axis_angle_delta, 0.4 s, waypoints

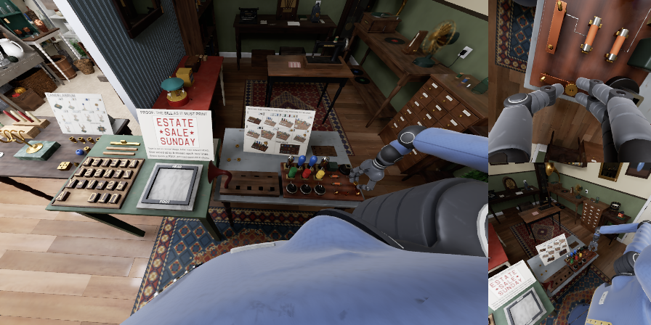R 313 -777 71, 0 0 -100, 99 -14 0, 21, tips 0 -22 176, 15 21 178, -15 22 178. Base. Head -20 54. Camera 120 -36 883, 55 -19 -81, -34 -94 -1

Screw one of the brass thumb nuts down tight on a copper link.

position: 0.1 -0.3 0.0; rotation: 0.00 0.00 1.00 44.8; gripper: 2.3; thumb: 0.0 -0.1 0.0; index: 0.0 0.1 0.0; middle: 0.0 0.0 0.0
base: 0.0 0.0 0.0
